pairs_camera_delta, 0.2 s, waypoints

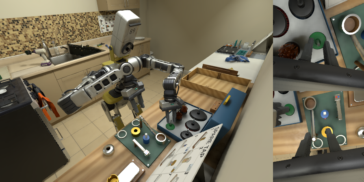R 15 85 645, 31 90 31, -66 44 -60, 35. L 194 164 716, 11 95 28, -98 15 -12, 25. Base. Camera 622, -6 -84 -55

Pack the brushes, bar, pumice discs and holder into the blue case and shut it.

R: position x=+0 y=+0 z=+0 | L: position x=+1 y=-32 z=-22 rotation rx=-2.1 ry=-1.2 rz=-2.1 | base forward=+0 left=+0 turn_left=+0.0
